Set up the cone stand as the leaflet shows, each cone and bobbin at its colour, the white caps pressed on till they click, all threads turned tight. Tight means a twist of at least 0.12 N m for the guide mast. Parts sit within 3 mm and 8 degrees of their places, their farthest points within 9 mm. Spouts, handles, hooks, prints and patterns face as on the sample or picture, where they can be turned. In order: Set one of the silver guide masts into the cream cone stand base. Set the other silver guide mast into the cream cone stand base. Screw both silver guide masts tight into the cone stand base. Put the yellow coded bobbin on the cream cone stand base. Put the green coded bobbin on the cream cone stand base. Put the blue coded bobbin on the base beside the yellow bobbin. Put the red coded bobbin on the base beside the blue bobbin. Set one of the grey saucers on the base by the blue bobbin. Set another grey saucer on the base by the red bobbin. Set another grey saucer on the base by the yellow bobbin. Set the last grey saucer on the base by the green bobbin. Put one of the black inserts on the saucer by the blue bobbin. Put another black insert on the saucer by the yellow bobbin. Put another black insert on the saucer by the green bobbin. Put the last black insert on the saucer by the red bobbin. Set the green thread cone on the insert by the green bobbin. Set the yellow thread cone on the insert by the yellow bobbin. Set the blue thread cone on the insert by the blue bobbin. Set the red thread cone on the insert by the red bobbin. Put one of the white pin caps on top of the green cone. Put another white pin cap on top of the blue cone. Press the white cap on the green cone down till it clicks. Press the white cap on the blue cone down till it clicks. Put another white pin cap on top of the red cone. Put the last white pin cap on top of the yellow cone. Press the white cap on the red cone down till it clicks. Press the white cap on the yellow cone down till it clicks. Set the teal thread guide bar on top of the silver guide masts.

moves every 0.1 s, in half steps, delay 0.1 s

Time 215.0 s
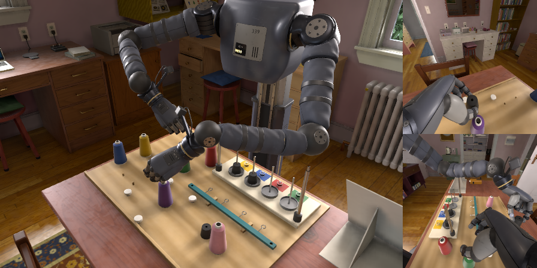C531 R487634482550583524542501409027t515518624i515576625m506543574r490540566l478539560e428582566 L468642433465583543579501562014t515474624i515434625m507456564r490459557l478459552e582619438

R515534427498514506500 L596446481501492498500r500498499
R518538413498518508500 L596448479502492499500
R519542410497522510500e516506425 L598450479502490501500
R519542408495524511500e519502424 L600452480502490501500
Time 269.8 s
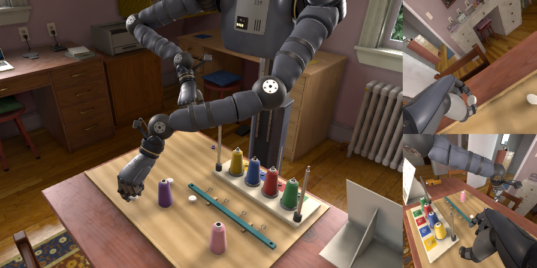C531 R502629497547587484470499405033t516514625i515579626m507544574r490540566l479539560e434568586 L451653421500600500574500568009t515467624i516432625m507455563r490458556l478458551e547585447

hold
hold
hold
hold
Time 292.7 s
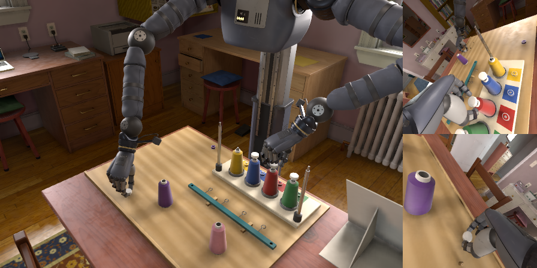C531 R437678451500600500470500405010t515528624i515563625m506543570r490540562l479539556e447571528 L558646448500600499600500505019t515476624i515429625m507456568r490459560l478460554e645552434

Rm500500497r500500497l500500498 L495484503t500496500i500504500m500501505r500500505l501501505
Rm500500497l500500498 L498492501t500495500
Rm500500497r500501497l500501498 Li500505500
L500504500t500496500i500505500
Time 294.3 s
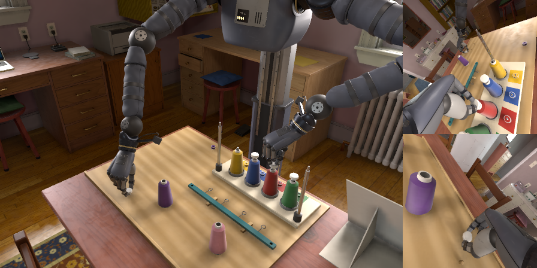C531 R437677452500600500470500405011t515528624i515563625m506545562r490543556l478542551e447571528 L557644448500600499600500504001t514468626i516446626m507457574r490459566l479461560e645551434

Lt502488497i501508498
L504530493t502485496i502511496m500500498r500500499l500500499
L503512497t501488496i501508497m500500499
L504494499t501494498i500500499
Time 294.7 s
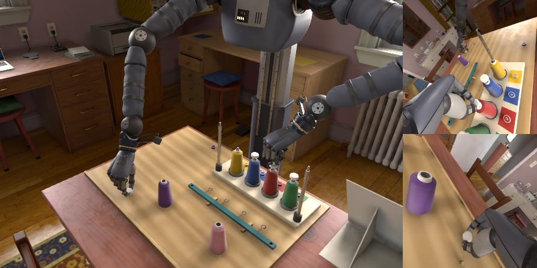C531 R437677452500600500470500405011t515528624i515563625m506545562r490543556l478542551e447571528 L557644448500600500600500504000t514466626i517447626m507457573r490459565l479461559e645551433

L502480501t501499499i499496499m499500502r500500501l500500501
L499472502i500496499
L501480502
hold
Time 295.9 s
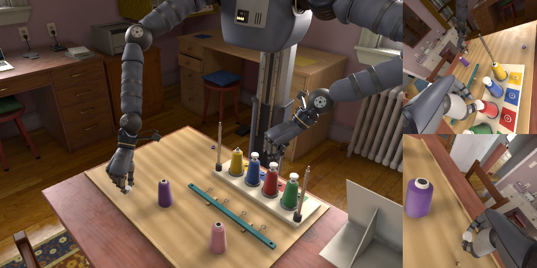C531 R437673451500600500470500405011t515528624i515563625m506545562r490543556l478542551e445568529 L557640448500600500600500504000t515464624i516442625m506457575r490459566l478461560e647548434

R509410498500492500500e458412508
R523416494500490500500e470418503
R550434486501488498500e485438493
R578450477501486498500e498456479
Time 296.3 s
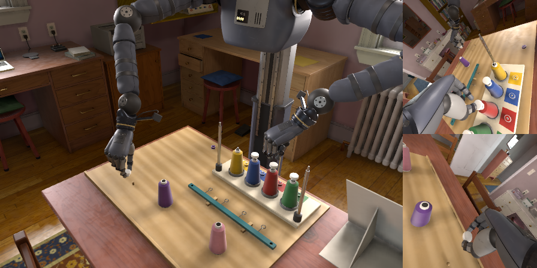C531 R440654450499600499476499403011t515528624i515563625m506545562r490543556l478542551e437553532 L557640448500600500600500504000t515464624i516442625m506457575r490459566l478461560e647548434

R597470470502484501500
R603482468502486501500
R606490467500486500500 L500502500
R607496469500486500500
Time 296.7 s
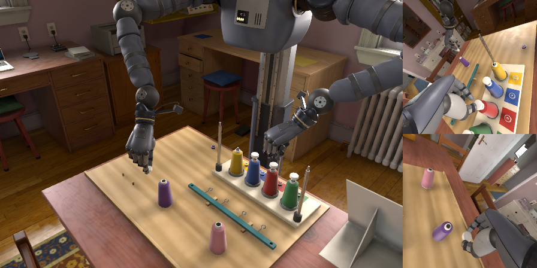C531 R460647444499600500486500401011t515528624i515563625m506545562r490543556l478542551e438548526 L557640448500600500600500504000t515464624i516442625m506457575r490459566l478461560e647548434

R609496476500484500500e532504457
R612496488501484498500e529514467
R610496504501486498500e518528489
R606496521500486500500e511542503
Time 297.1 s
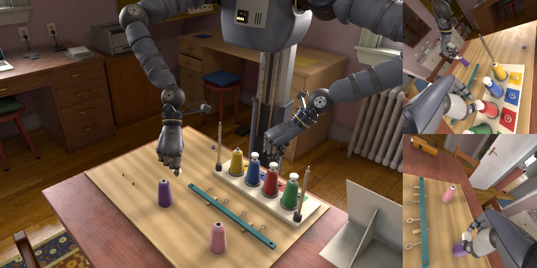C531 R484646440500600500498500400011t515528624i515563625m506545562r490543556l478542551e445551518 L557640448500600500600500504000t515464624i516442625m506457575r490459566l478461560e647548434

R601494539498486499500
R597496554498486499500
R589496564500486500500
R585496573500484500500e503514505
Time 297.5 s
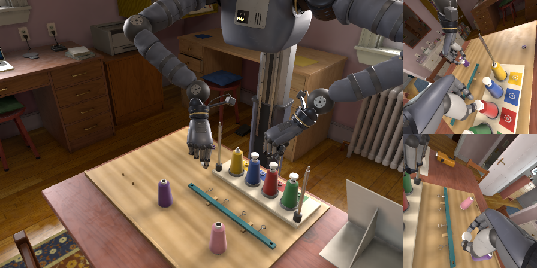C531 R506644450500600499508499400011t515528624i515563625m506545562r490543556l478542551e447559519 L557640448500600500600500504000t515464624i516442625m506457575r490459566l478461560e647548434

R580496576500484500500e503512503
R578498580501486498500
R575498577501488498500e511546518
R567498570502492501500e516548517
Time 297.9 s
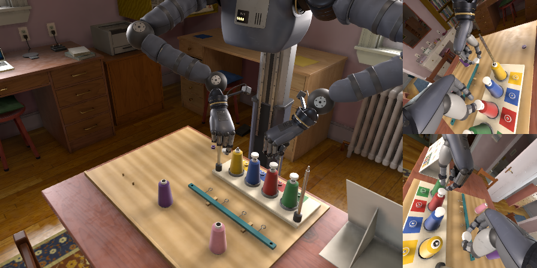C531 R523643466500600499519499402011t515528624i515563625m506545562r490543556l478542551e448564520 L557640448500600500600500504000t515464624i516442625m506457575r490459566l478461560e647548434

R549498552500496500500
R532500533500498500500e512526510
R516502515e507516506
Re501506502
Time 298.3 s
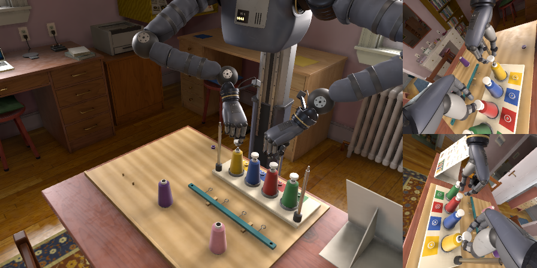C531 R532642476500600500521500402011t515528624i515563625m506545562r490543556l478542551e451573524 L557640448500600500600500504000t515464624i516442625m506457575r490459566l478461560e647548434

hold
hold
R498506499
R499512498
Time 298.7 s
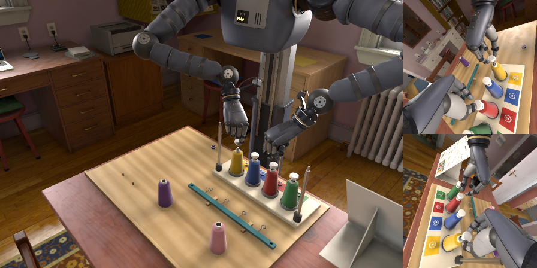C531 R532642476500600500522500402011t515528624i515563625m506545562r490543556l478542551e452574524 L557640448500600500600500504000t515464624i516442625m506457575r490459566l478461560e647548434

R501514498499500502500
R502512499
R500514500
R500514500
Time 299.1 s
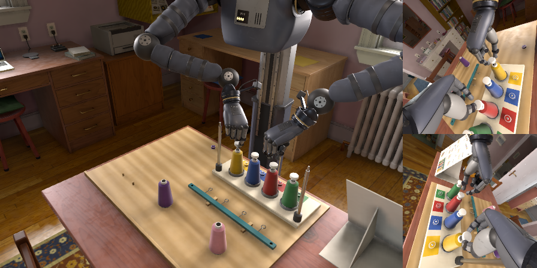C531 R533644476499600499522500402011t515528624i515563625m506545562r490543556l478542551e453575524 L557640448500600500600500504000t515464624i516442625m506457575r490459566l478461560e647548434

R499514502
R498516501t501511497i502489497e502510509
R498516501t500504499i500496499e501512511
R498516501t500499500i500501500e502508507
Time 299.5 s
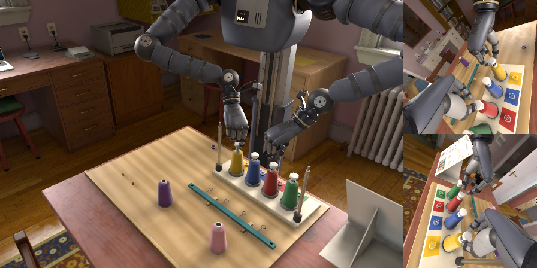C531 R533645476499600499522499402011t515528624i515563625m506545562r490543556l478542551e453576525 L557640448500600500600500504000t515464624i516442625m506457575r490459566l478461560e647548434

Rt501498500i500502500e501504502
Rt500497500i500503500
Rt500496500i500504500
Rt500495500i500506500m500499505r500498504l501498503
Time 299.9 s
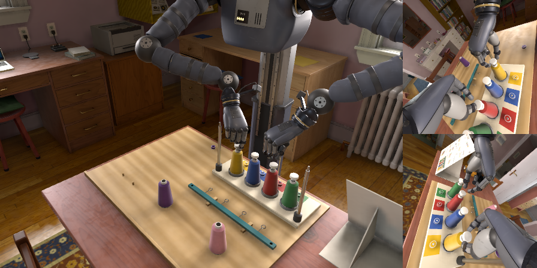C531 R532647476499600500522500402016t515525624i515566625m506545562r490543556l478542551e453577526 L557640448500600500600500504000t515464624i516442625m506457575r490459566l478461560e647548434

Rt500498500i500504500m500499506l500499503
Rm500500506r500498507l501498505
R500494500t500501500m500500506r500500504l500499503
R500486500m500499505r500500504
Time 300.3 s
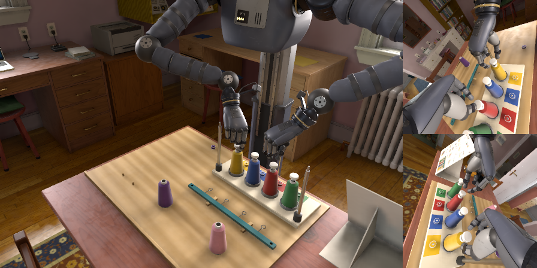C531 R532647476499600499522500402020t515522624i515571625m506544569r490541562l478540556e453577526 L557640448500600500600500504000t515464624i516442625m506457575r490459566l478461560e647548434

R500484500m500499504l500500502
R502486501t500503500i500496500m500500503r500499503l501500503
R502492501501500498500t500505500i500495500
Ri500495500
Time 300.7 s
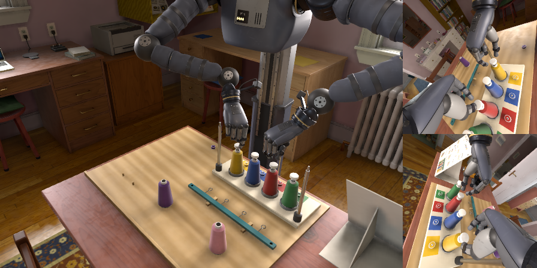C531 R533643476499600499522500402017t515524624i515569626m506543574r490540565l478539559e453576525 L557640448500600500600500504000t515464624i516442625m506457575r490459566l478461560e647548434

R498504499t500504500i500495500
Rt500504500i500495500
R500506500i500494500
Rt499504500i500494500
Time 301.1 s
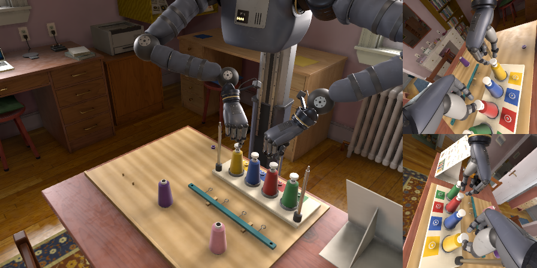C531 R532643476500600500522500402009t515529624i515563626m506544575r490540566l479539559e452576526 L557640448500600500600500504000t515464624i516442625m506457575r490459566l478461560e647548434

R500508500t500504500i501494500
R500512500t500504500i501494500
R498516499t500504500i501494500
R496520501t500504500i501494499
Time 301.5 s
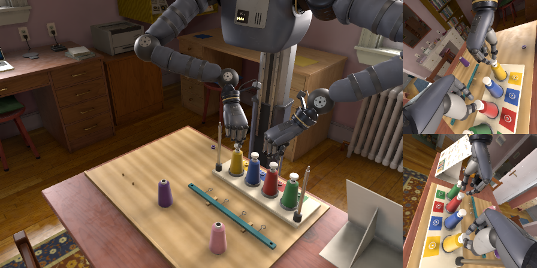C531 R533644476500600499522499402002t515533624i516556626m506544575r490540566l479539559e453576526 L557640448500600500600500504000t515464624i516442625m506457575r490459566l478461560e647548434

R494528500t500505500
R494534500t500506500
Rt500507499
R491534502t500509499
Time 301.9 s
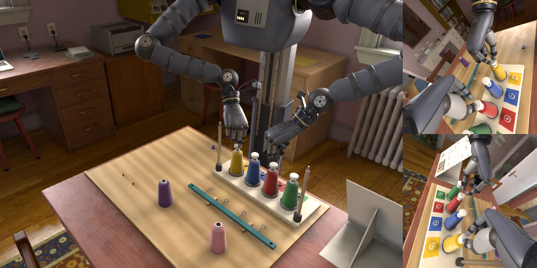C531 R533644476500600499522499402001t515532626i517553626m506544575r490540566l479539559e453577526 L557639449500600500600500504000t515464624i516442625m506457575r490459566l478461560e646548434

Rt500510499
hold
R494530500
R496514501t500507498i500498499
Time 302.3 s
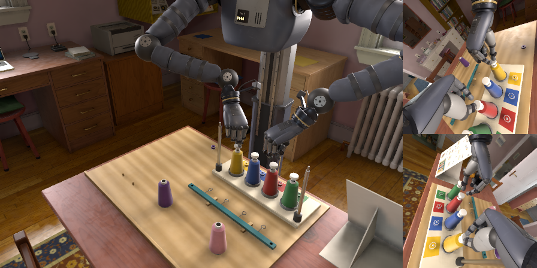C531 R533644476501600499522499402000t515534626i516554626m506544575r490540566l479539559e453577526 L557640449500600500600500504000t515464624i516442625m506457575r490459566l478461560e646548434

R498494499t501503498i500501499e498490493
R499482498t501500498i500503499
R501472498t500499499
R501480502
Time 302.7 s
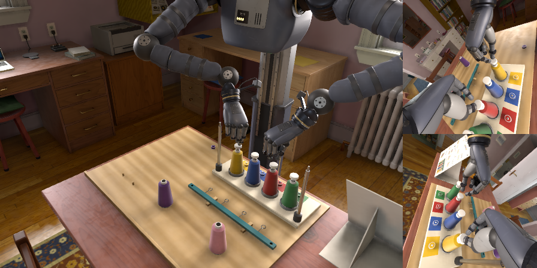C531 R533642476500600500522500402000t515537624i516556625m506544575r490540566l479539559e452575525 L557640448500600500600500504000t515464624i516442625m506457575r490459566l478461560e647548434

hold
hold
hold
hold
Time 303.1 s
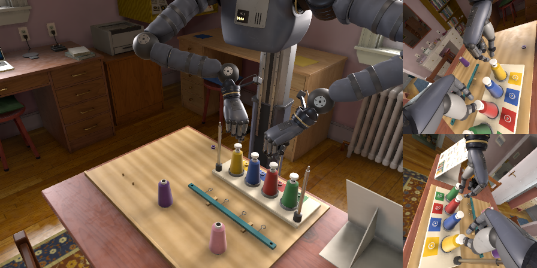C531 R533640476500600500522500402000t515536624i516558625m506544575r490540566l479539559e452574525 L557639448500600500600500504000t515464624i516442625m506457575r490459566l478461560e647548434

Lt500505501i499494502m500500503
Lt499518503i500480504m500498518
Lt500534502i503466502m499478540
Lt500540498i507464498m499453545
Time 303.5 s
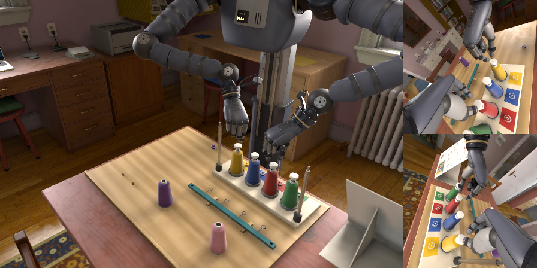C531 R533640476500600500522500402000t515536624i516558625m506544575r490540566l479539559e452574525 L557640448500600500600500504019t514476627i516428629m506457587r490459566l478461560e647548434

Lt501530496i506473495m501448529
Li505486496m502459509
Lm501478500
hold
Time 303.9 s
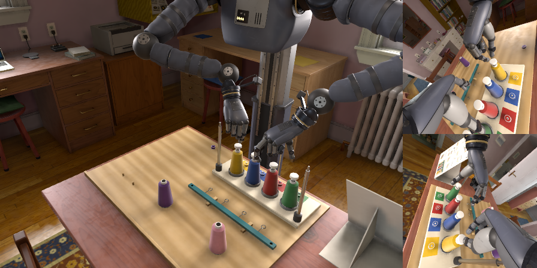C531 R533640476500600500522500402000t515536624i516558625m506544575r490540566l479539559e452574525 L557640448500600500600500504096t515511623i523398626m506399626r490459566l478461560e647548434

hold
Rt500498500i499503501
Rt500488502i500514503m499501511
Rt500472503i500528503m498510532
Rt500461500i504536500m498539546
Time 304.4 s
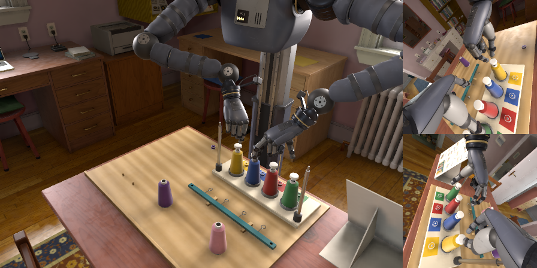C531 R533640476500600500522500402006t515532625i516563627m506544577r490540566l479539559e452574525 L557640448500600500600500504096t515512623i523398626m506393625r490459566l478461560e647548434

Rt500465496i507532495m501560536
Rm502544517
Rt500490497i504510497m502526502
Ri502506498m501510499
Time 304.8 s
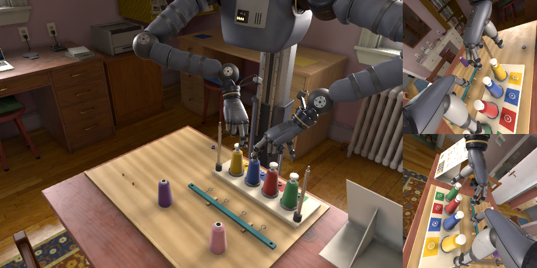C531 R533640476500600500522500402092t515492624i522600626m506597626r490540566l479539559e452574525 L557640448500600500600500504096t515512623i523398626m506393625r490459566l478461560e647548434

hold
R499502498t500510502i501499500m500495500 L499502498t500492501i500502500m500504500
R493504488t500518502i501490500m500488500 L496504486498498499500t500484501i500509500m500512500
R485508475501504498500m500488500 L490504472496496499500t500485501m500512500
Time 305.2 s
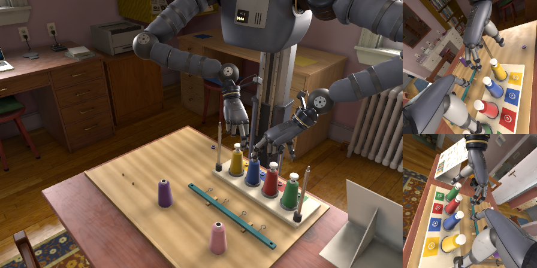C531 R533640476500600500522500402096t515490623i523601626m507605625r490540566l479539559e452574525 L557640448500600500600500504096t515510624i523400626m506394625r490459566l478461560e646548434

R475512459502516494500t500511500m500488500 L481504451492488500500t500488500i500505498m500512500
R466514446501526490500t500510499i500493499m500488500e500500500 L473506431487478500500t500488500i500507499m500512500
R461516442502532488500t500512500i500490500m500488500 L469512422484470497500t500487500i500511500m500512500
R458516444500534487500t500512500i500489500m500488500 L470518420480468496500t500488500i500512500m500512500
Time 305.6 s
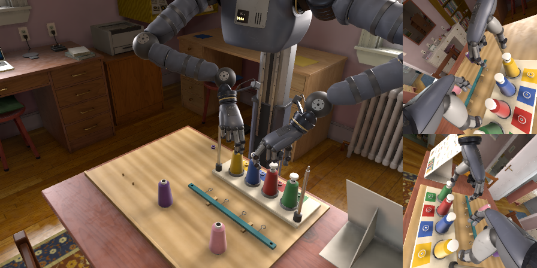C531 R528641468504600500511500401065t515508625i524590626m506588625r490540566l479539559e451574525 L554640438501600495599500513067t515492624i523410625m506411625r490459566l478461560e645550433

R452518450500536487500t500510500i500489500m500488500 L471528422478468496500t500490500i500511500m500512500e464542489
R446518459498536487500t500508500i500488500m500489500 L470540424481466494500t500492500i500512500m500512500
R439518473497534489500t500502500i500495500m500495500 L471548429481466492500t500500499i500501500m500501500
R432518484497534489500t500502500i500494500m500497500e485510535 L472556433482468490500t500493498i500504499m500503499r500500498l501499498
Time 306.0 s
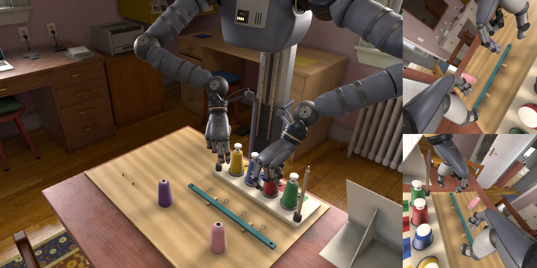C531 R518645457514599498485500401037t515522624i524575626m506573625r490540566l479539559e452577528 L548646420507598482593500537038t515478625i523425626m506426625r490459566l478461560e637559431

R431518494495536488500t500502499i500497499e482508540 L474564440480468490500t499500500i500502500m500501500r500501500l501500500
R432520503493536488500t501508498i499495499m500495499r500500498l500500499 L476570447482468490500t500494499i500506499m500506499r500500499l500500499
R438530506493536488500t500502500i500498500m500499500r501500500l500499500 L484572464484472491500t501490498i500507499m500507498r500500497l500500498
R444540506493536489500t501507499i499496500m500497499r500500499l500500499 L490570478488476490500t500501500i501500500m501500500r500500501l500500501
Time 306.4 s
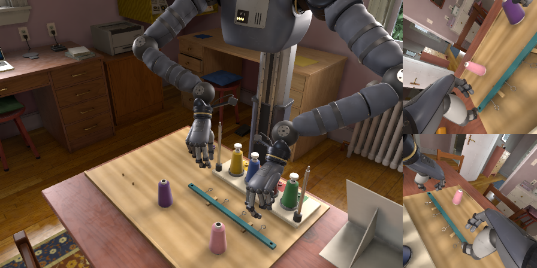C531 R504648454521597491460500408028t515526624i524569625m506569625r490540565l479539559e449580537 L543658406520594473581500558031t515475624i523429625m506429625r490460565l479461559e624574431

R458552506493534489500t500497501i500501500m500502500r500500501l500500501 L496558493492486493500t500497500i500502500m500501500r500500501l501500500
R472562504493534489500e525538526 L499542498495494496500t499506502i500498501m500498502r500500502l500500502
R487570502492534491500m500502501e537542517 L502524501498498499500
R499568502493530494500
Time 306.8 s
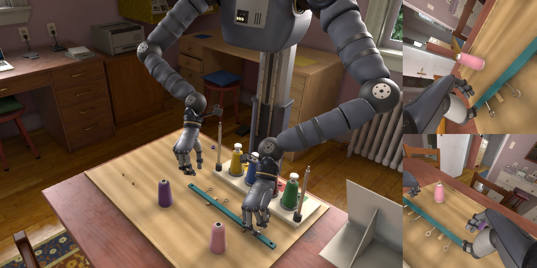C531 R495658455526595480438500422027t515527624i523568625m506569625r490540566l478539559e451588545 L542670403528591470574500568025t515471623i524432625m506432625r490460565l479461559e616584435

R501556502495518496500
R500540500496508499500
R499524502
hold
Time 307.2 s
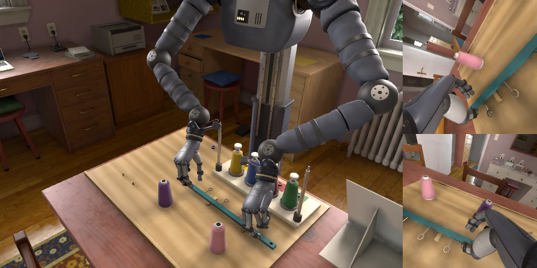C531 R494670455525593473427500432029t515525624i523569625m506570625r490540566l478539560e459595547 L542671403527591470574500568030t515475624i524431625m506431626r490460566l478461560e615584435

R500502500
hold
hold
R500512500 L500514500
R500524500501502498500 L500524500e492504500
